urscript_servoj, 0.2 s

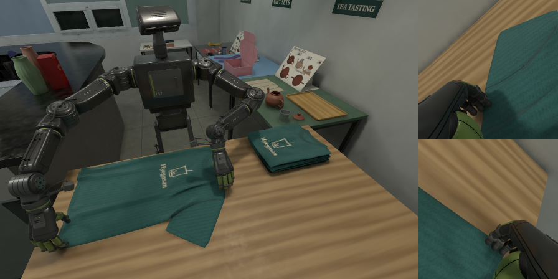R joints 84 42 -105 37 105 -55 -6, 616 -448 830, -29 0 -96, 96 0 -29, 61, tips 15 10 124, 21 87 126, 4 85 126, -13 84 122, -27 86 109. L joints 69 39 -86 100 38 -68 70, 546 146 824, 0 1 -100, -100 0 0, 58, tips 15 -10 124, 21 -83 125, 3 -84 126, -13 -84 121, -27 -86 109. Torso joints 391. Base. Camera 1055 -17 1488, -76 18 -63, 26 97 -3
servoj([1.4711, 0.7289, -1.8301, 0.6525, 1.8257, -0.9593, -0.1059]) # right
rq_move(93) # right
set_thumb([0.015, 0.010, 0.124]) # right
set_index([0.021, 0.087, 0.126]) # right
set_middle([0.004, 0.085, 0.126]) # right
set_ring([-0.013, 0.084, 0.122]) # right
set_little([-0.027, 0.086, 0.109]) # right
servoj([1.2102, 0.6878, -1.5061, 1.7447, 0.6584, -1.1834, 1.2172]) # left
rq_move(101) # left
set_thumb([0.015, -0.010, 0.124]) # left
set_index([0.021, -0.083, 0.125]) # left
set_middle([0.003, -0.084, 0.126]) # left
set_ring([-0.013, -0.084, 0.121]) # left
set_little([-0.027, -0.086, 0.109]) # left
set_torso([0.391])
set_base([0.000, 0.000, 0.0000])

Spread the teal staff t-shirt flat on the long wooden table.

servoj([1.5530, 0.8739, -1.9257, 0.9255, 1.7714, -0.8429, 0.0342]) # right
rq_move(95) # right
set_index([0.021, 0.086, 0.125]) # right
set_middle([0.004, 0.084, 0.125]) # right
servoj([1.2103, 0.6896, -1.5061, 1.7491, 0.6568, -1.1853, 1.2195]) # left
set_index([0.022, -0.084, 0.126]) # left
set_middle([0.003, -0.085, 0.126]) # left
set_little([-0.028, -0.086, 0.109]) # left
set_base([0.000, 0.000, -0.0002])
